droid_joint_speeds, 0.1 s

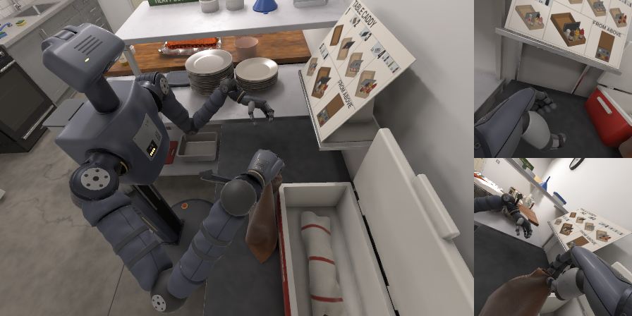R joints 55 39 -26 109 90 -76 -16, 516 -107 316, 15 37 -92, 34 85 40, 4, tips 14 41 122, 21 60 125, 4 59 125, -13 54 121, -27 56 110. L joints 5 17 20 128 51 -78 44, 500 238 192, 31 -77 -55, -94 -35 -4, 51, tips 15 -13 125, 21 -79 125, 4 -80 125, -12 -81 122, -28 -82 109. Torso joints 760. Base. Camera 521 -480 848, -14 61 -78, 99 10 -9

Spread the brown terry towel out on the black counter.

[0.37, -0.38, -0.18, 0.00, -0.54, 0.23, 0.71, 1.00, 0.000, 0.000, 0.000, 0.000, 0.000, 0.000, 0.000, 0.000, 0.000, 0.000, 0.000, 0.000, 0.000, 0.000, 0.000, -0.01, -0.02, 0.08, -0.01, 0.10, -0.03, 0.08, 0.53, 0.000, -0.012, 0.000, 0.000, 0.000, 0.000, 0.000, 0.000, 0.000, 0.000, 0.000, 0.000, 0.000, 0.000, 0.000, 0.000, 0.000, 0.000, 0.00]
